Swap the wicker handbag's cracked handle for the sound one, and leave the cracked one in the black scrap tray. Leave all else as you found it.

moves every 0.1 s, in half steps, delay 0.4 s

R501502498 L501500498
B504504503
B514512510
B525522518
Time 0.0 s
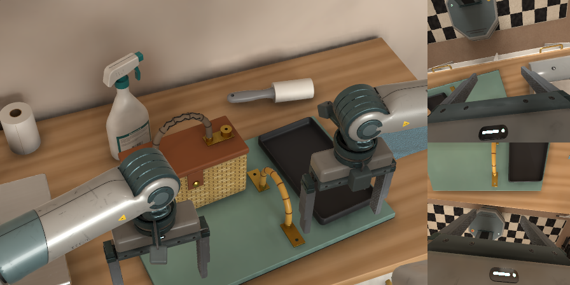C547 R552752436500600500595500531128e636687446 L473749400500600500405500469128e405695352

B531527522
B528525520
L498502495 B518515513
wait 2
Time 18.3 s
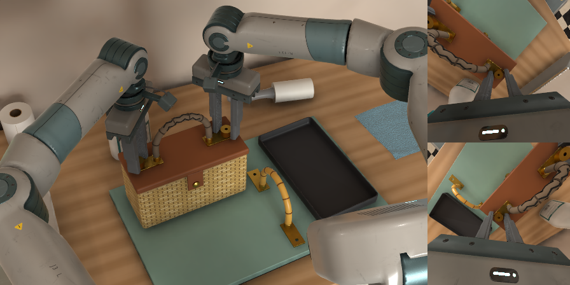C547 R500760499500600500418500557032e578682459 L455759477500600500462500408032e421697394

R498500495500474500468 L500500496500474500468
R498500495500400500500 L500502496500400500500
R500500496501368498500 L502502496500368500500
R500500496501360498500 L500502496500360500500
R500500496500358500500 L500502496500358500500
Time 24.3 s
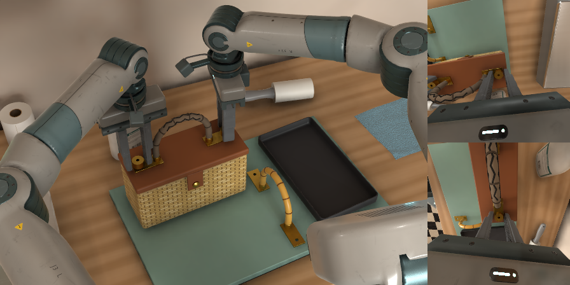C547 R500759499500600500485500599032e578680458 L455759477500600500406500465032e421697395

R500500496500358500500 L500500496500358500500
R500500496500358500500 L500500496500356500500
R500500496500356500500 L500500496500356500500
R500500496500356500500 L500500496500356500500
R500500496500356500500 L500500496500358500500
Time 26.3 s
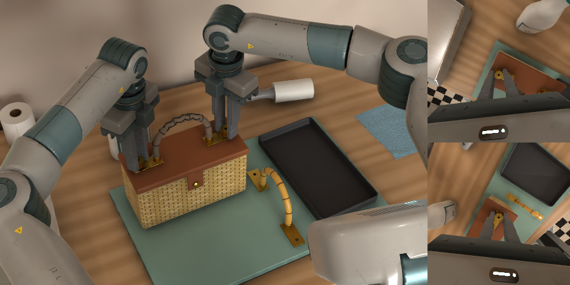C547 R500759499500600500582500443024e579687459 L455759477500600500539500592024e421699395

R501500494500386500500 L502500496500386500500
R501500494500432500500 L502500496500432500500
hold
hold
hold
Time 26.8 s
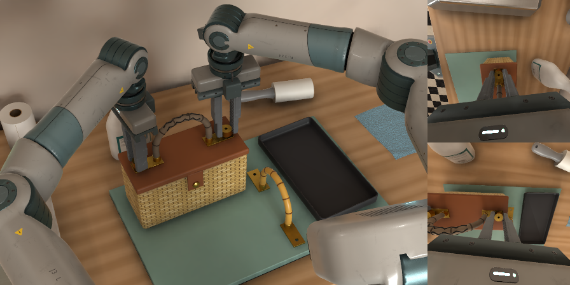C547 R500759499500600500590500543024e579689459 L455759477500600500439500579024e421700395

hold
R500500496500548500510 L502500496500548500510
R500500496500596500508 L502500496500596500508
R498500495500630500500 L500500496500630500500
R498500495500640500500 L497500496499640497500
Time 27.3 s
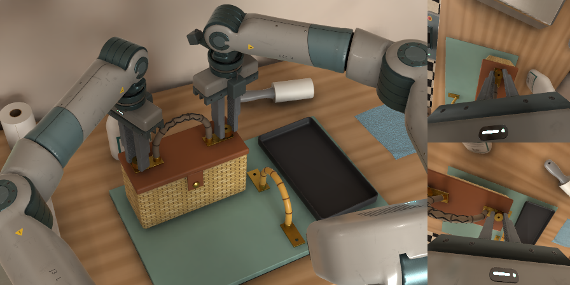C547 R500759499500600500579500561024e579689460 L455759477500600500424500565024e421701395

R498500495500642500500e461504493 L498502495499642497500
R500500496500644500500 L500502496500642500500
R500500496500644500500 L500502496502642501500
R500500496500642500500 L500500496500642500500
R498500495500642500500 L500500496500644500500
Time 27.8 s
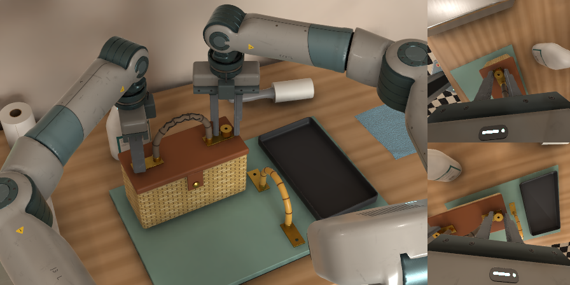C547 R500759499500600500599500490032e579689459 L455759477500600500490500599032e421700395

R498500495500642500500 L502500496501644498500
R498500495502644501500 L502500496501644498500
R498500495502644501500 L500500496501642498500
R500500496500644500500 L500500496500642500500
R500500496500642500500 L500500496500642500500
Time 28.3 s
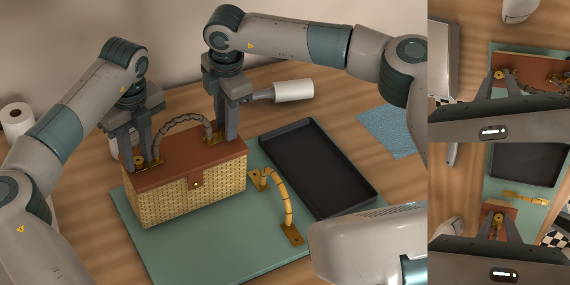C547 R500759499500600500539500408032e579687459 L455759477500600499582501557032e421699395

R500500496500642500500 L500502496500644500500
R498500495500642500500 L500502496501644498500
R500500496500644500500 L500500496501644498500
R500500496501644498500 L500500496500642500500
R500500496501644498500 L500500496500642500500
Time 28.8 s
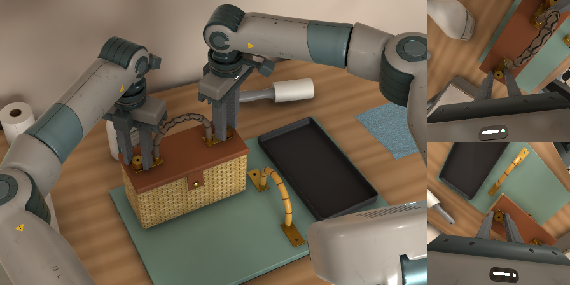C547 R500759499500600500438500422032e579685459 L455759477500600500589500455032e421698395

R498500495500642500500 L502502496500642500500
R498500495502642501500 L500502496500644500500
R500500496502642501500e464508495 L500500496500644500500
R501500494500644500500 L500500496500644500500
R500498496500644500500 L500500496500642500500
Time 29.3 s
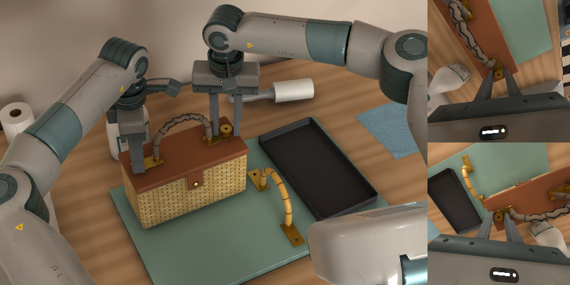C547 R500759499500600500400500507032e578684459 L455759477500600500514500401032e421697395

R498498495500638500500 L500502496500636500500
R500500496500566500500 L500500496500566500500
R500500496501474498468 L500500496500474500468
R500500496500400500500 L500500496500400500500
R500500496500368500500 L500500496500368500500
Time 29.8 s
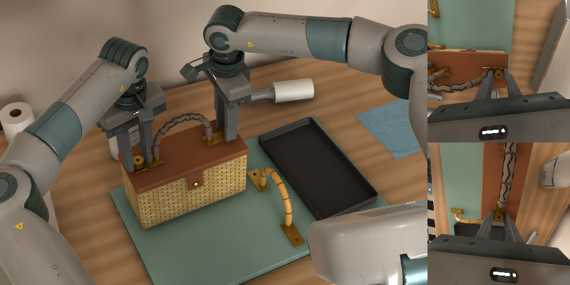C547 R500759499500600500468500595032e578681458 L455759477500600500414500449032e421696395

R500500496500360500500 L500500496500360500500
R500500496501358498500 L500500496500358500500
R500500496501356498500 L500500496500356500500
R500500496500356500500 L500500496500356500500
R500500496500356500500 L500500496500356500500
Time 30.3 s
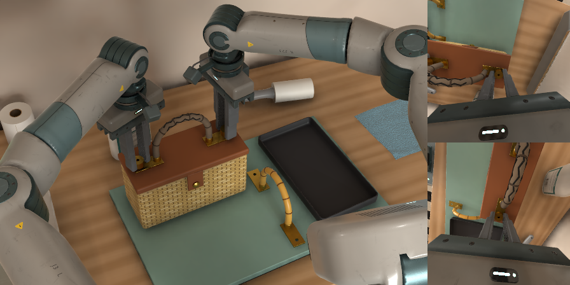C547 R500759499500600500437500578024e578681458 L455759477500600500437500422024e421696395

R500500496500358500500 L500500496500358500500
R500500496500358500500 L500500496500358500500
R500500496500358500500 L500500496500356500500
R500500496501356498500e464524495 L500500496500356500500
R500500496501356498500 L500500496500356500500
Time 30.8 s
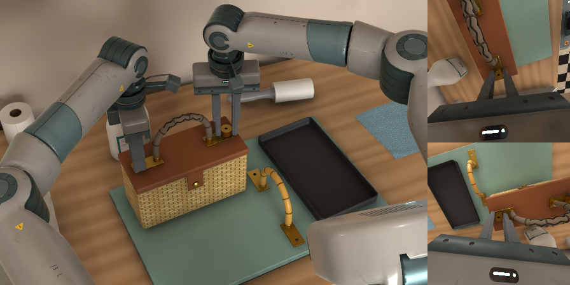C547 R500759499500600500402500482024e579684459 L455759477500600500538500407024e421697395

R500500496501356498500 L500500496500358500500
R500500496500358500500 L500500496500358500500
R500500496500358500500 L500500496500356500500
R500500496500358500500 L500500496500356500500e537520528
R500500496501356498500 L500500496500356500500
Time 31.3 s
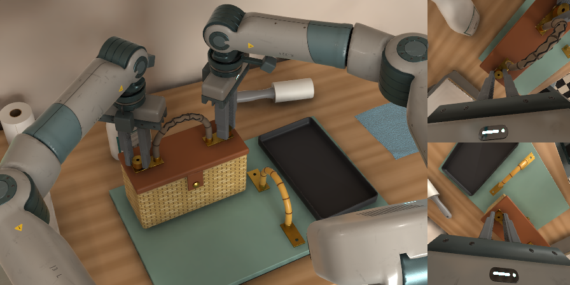C547 R500759499500600500468500405024e579686459 L455759477500600500599500489024e421698395

R500500496501356498500 L500500496500358500500
R500500496500356500500 L500500496500358500500
R500498496500358500500 L500498496500356500500
R500494496500358500500 L502494496500356500500
R498488495500356500500 L502488496500356500500
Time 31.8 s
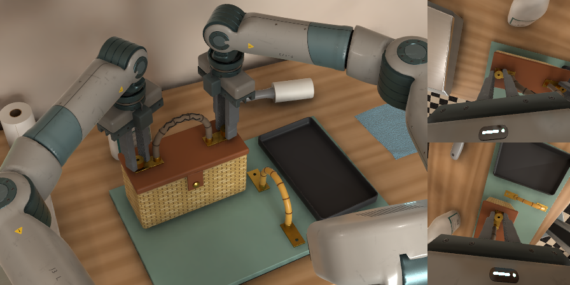C547 R500759499500600500568500427024e579688459 L455759477500600500558500582024e421699395

R498482495501356498500 L502482496498358499500
R498482495501386498500 L500482496500386500500
R498488495500432500500 L500488496500434500500
hold
hold
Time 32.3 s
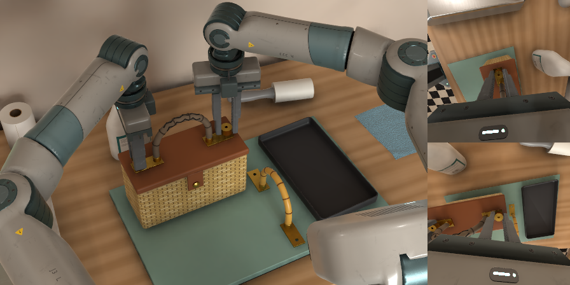C547 R500757499500600500597500524024e579689459 L455758477500600500456500590024e421700395

R500500496 L500500496500498500500
hold
hold
R502498487 L502500492501516498500
R505500480e479506496 L503500490501534498500
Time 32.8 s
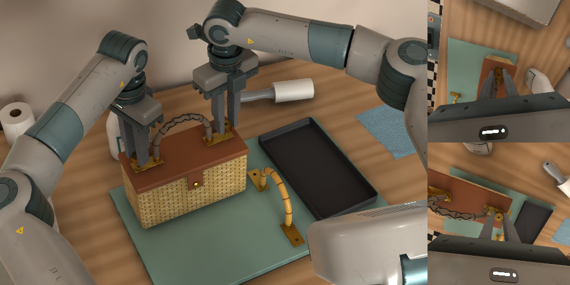C547 R500756499500600500579500561024e579688459 L455756477500600500425500566024e422700395

R511500470e492504498 L506500483501566498500
R516500463e502512501 L510500480500592500500
R515504461e506518501 L512500477500612500500
R515514463500500500500 L513500475500620500500
R509522473 L511502474500622500500
R505526482 L509502473500620500500
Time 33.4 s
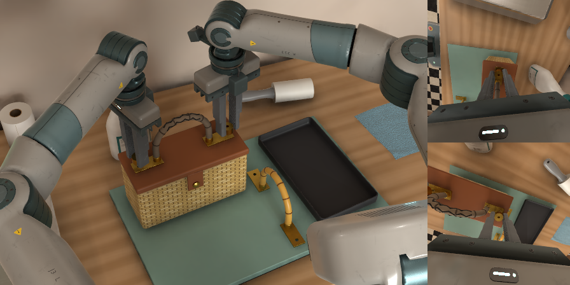C547 R501756497500600500579500561024e581687460 L455755476500600500437500578024e421700395

R504522488 L508506475500604500500
R502518492 L508512479500582500500
R501510494 L506522483499552497500
L505526487
L504524488
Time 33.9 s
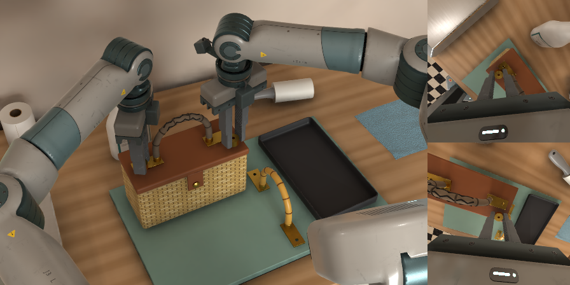C547 R504759491500600500579500561024e586688460 L458756472500600500519500598024e418699393

L504518493500502500500
L503510495
R500502496500500500512 L500506496502502501512
L500502496
L500502496500500500500
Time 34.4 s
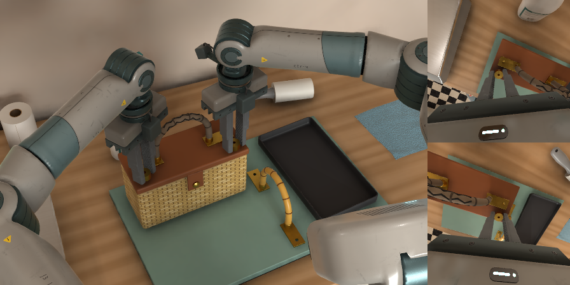C547 R504761491500600500579500561024e587689461 L459760469501600500555500584024e417701391

hold
R498496495 L500498496
R498484495 L500486496
R498470495501500498506 L500472496500500500506
R498460495 L500460496
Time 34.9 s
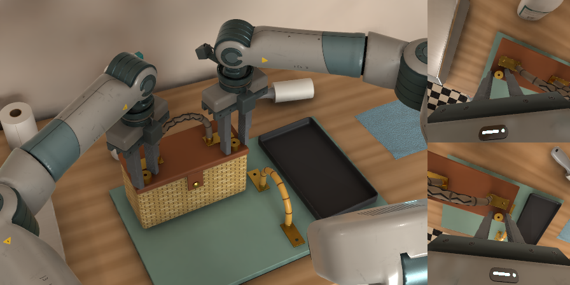C547 R504761491500600500579500561036e587690461 L459761469500600500556500583036e416702391

R498460495 L500458496
R500472496 L500470496
hold
L501498498
R497500496
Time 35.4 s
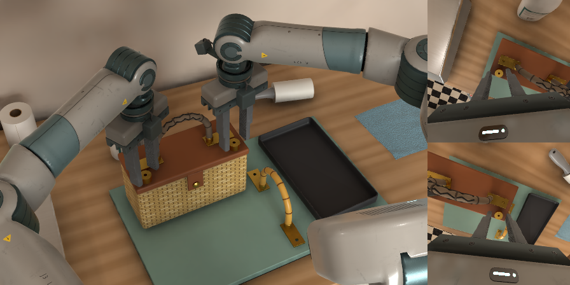C547 R504757490500600500579500561042e586687460 L459757468500600500555500583042e417700391

hold
hold
hold
hold
R498500499502516501500 L491500491
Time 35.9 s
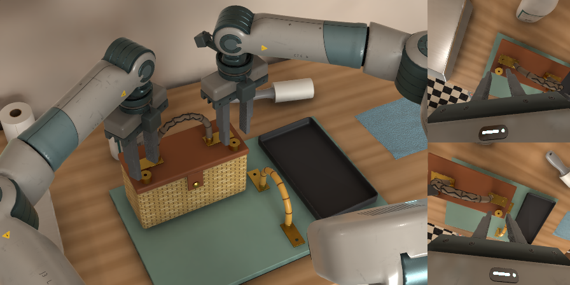C547 R504753491501600500579499561042e586685460 L459753469500600499555500583042e417698392

R498500504501538503500 L480498486
R497500510499572502500 L461496476
R497500514500600500500 L442494468
R497500519500624500500 L426494460
R496500521500634500500 L417494456
R495500522500640500500 L419492457
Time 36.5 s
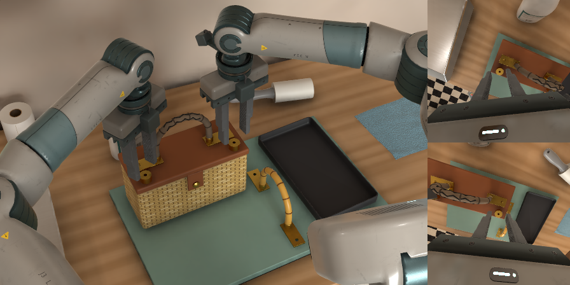C547 R504753491500600501584500554042e586685460 L458753468500600499555500583042e416698391

R495500522500640500500 L426492460
R489500517502630501500 L442494468
R481498511502614501500e439508492 L461498476
R461496493502582501500e426504487 L479498485
R440494476500550500500e408508482
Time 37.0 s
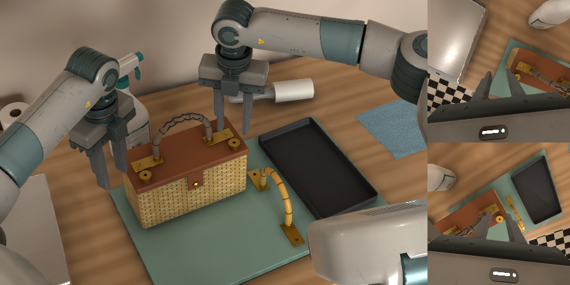C547 R503753496500600500595500469042e584685460 L443752461500600500555500583042e406697381

R424492464500524500500
R415494455
R416494453
R420494455
R437496461
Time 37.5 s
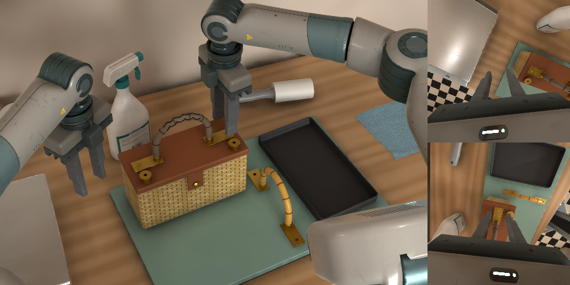C547 R499753498500600500550500413042e577683458 L435751456500600500555500583042e401697375

R455496470
R476498481
hold
hold
hold
